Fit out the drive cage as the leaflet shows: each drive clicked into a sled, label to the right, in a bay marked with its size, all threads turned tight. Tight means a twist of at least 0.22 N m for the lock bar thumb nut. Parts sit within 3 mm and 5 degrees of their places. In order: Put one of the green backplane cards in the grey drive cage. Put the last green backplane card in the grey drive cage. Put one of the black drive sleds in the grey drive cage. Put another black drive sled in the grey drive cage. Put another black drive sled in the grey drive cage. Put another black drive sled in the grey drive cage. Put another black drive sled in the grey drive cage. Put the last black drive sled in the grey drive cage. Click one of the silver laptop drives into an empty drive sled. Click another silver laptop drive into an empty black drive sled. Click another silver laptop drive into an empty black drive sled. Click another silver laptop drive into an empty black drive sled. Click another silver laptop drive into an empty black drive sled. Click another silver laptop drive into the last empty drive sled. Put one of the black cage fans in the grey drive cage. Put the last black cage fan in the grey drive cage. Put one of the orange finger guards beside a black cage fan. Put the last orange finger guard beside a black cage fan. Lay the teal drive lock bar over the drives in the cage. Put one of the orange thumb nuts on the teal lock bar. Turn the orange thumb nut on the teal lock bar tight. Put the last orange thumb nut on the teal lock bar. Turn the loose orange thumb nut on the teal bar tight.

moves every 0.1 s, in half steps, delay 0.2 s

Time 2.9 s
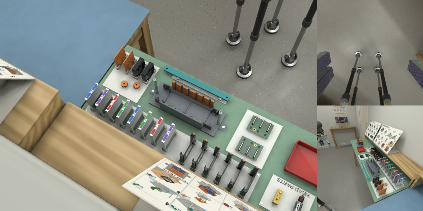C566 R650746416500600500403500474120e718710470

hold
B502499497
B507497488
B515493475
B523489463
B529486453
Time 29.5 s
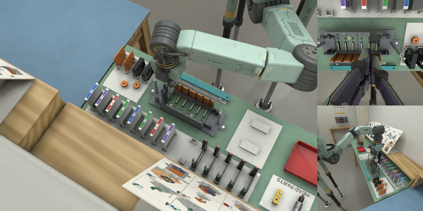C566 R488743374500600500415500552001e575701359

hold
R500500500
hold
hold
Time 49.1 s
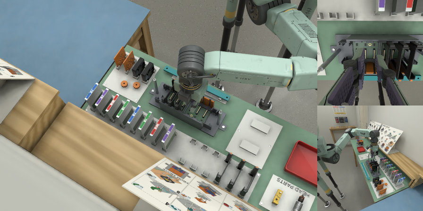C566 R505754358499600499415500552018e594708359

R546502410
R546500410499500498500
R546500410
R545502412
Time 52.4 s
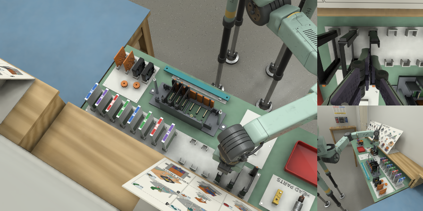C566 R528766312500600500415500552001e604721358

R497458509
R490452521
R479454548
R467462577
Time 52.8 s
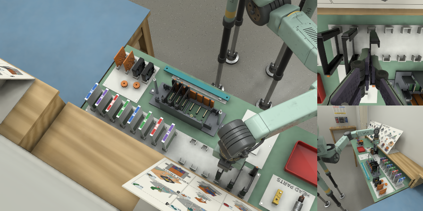C566 R528759314500600500415500552001e604718359

R463464592
R462466595e494468509
R459468597
R458472595503500501500
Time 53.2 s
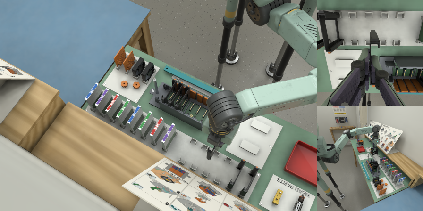C566 R521751330500600499415501552001e603713360

R459478597
R460486596
R460494591
R462500583
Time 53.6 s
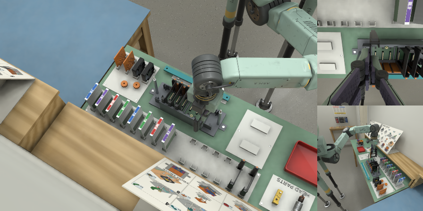C566 R512745351500600499415501552001e599706362

R478514553
R491522526
R497518509
R498506501e501498502
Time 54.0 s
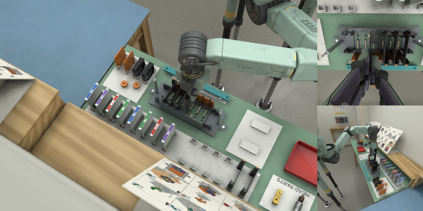C566 R505747366500600499415501552001e594703361

Re502496503
hold
R500500500
R499508498498500501500
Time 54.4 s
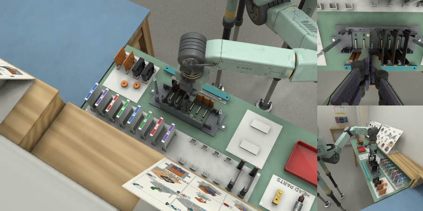C566 R505748367500600500415500552001e594703361

R499520498
R500534500
R500544500
R499554498
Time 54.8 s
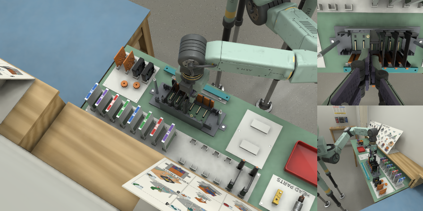C566 R505751367500600499415500552001e594704361

R500554500
R500544500
R500528500
R500512500
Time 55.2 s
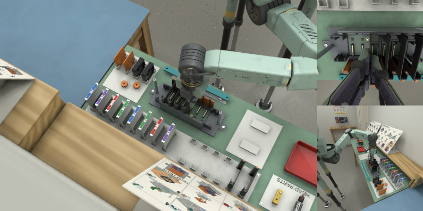C566 R505762367500600499415500552001e595709359

hold
hold
R500504500500500500510
R500504500500500500508
hold
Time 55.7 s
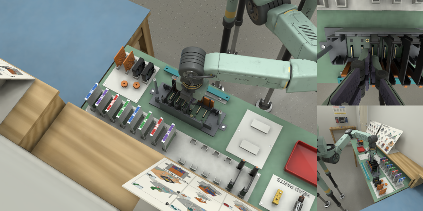C566 R505764366500600500415500552001e595710358

hold
R500498500
hold
hold
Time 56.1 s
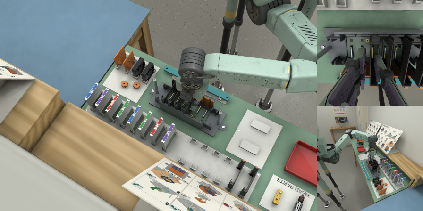C566 R505765366500600500415500552014e595711358

hold
R500486500
R500468500
R503456493
R509450482498500501504
R523456458500500500500
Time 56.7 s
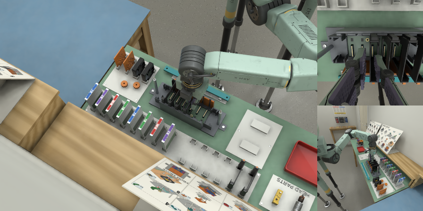C566 R505761366500600500415500552014e595709359

R538470431e534498511
R546484414
R547492411
R548500410
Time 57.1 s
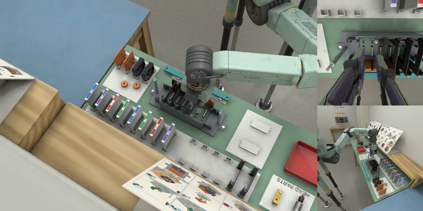C566 R510752357500600500415500552018e599707361

R548506410
R549508407
R548508410
R549510407
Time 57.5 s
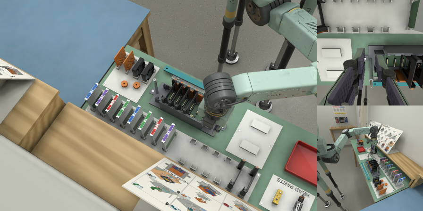C566 R521752338499600500415499552018e606711362

R547510411
R543510416
R539514426
R527522451
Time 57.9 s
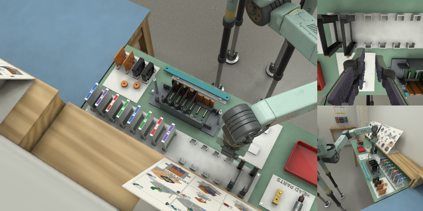C566 R532754318499600500415499552018e608715362

R511526476
R500516493
R499506498
R500502500500500500500
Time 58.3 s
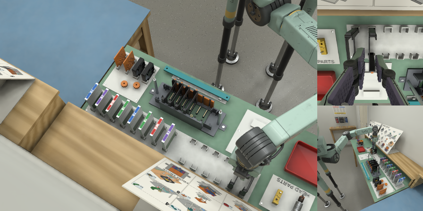C566 R538758307499600500415499552018e607718361

hold
R500502500
R500514500
R501528502
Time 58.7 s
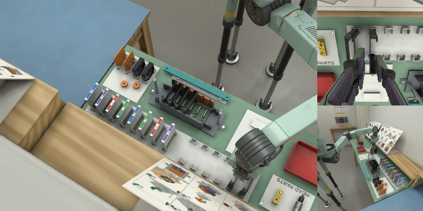C566 R538759307500600500415500552018e607718361

R501534502
R500530500
R500518500
hold
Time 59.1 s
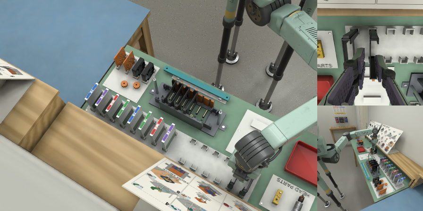C566 R538764307500600500415500552018e609721360

hold
R500500500500500500482
hold
hold
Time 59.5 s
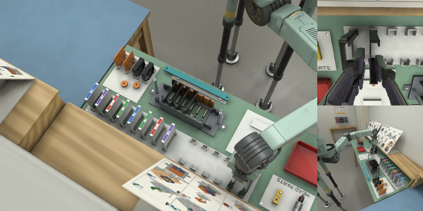C566 R538766307500600500415500552018e609722360

hold
hold
hold
hold
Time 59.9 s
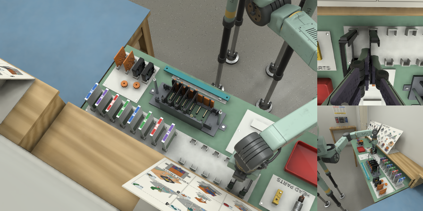C566 R538766307500600500415500552002e609722360

hold
hold
hold
R500486500
R498468501
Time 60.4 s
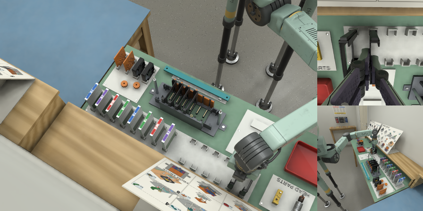C566 R538766307500600500415500552001e609722360

R493448512
R488434525
R477428549
R467426570
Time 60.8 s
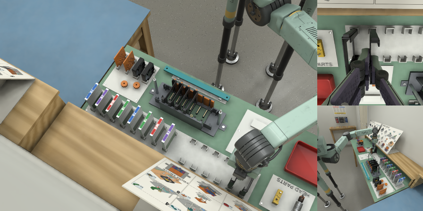C566 R537760308500600500415500552001e608719361

R464426577
R463426578e486450514
R462426580
R462432580
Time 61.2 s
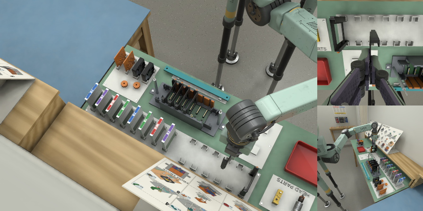C566 R531744321500600499415500552001e607710363

R460454584
R459486590
R457524591
R457552586
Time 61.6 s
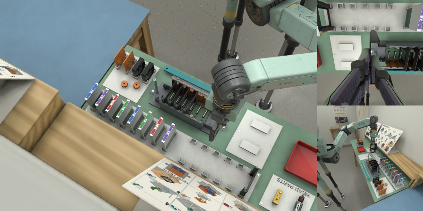C566 R522730339500600499415500552001e603700366

R464564577
R469564569e490506492
R479554545
R491540518
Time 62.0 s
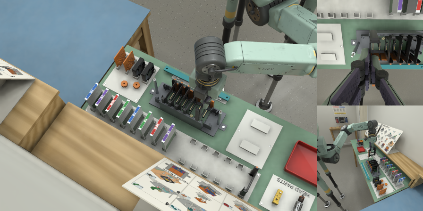C566 R513739357500600499415501552001e601701365

R498522504
R500508500
hold
R500500500
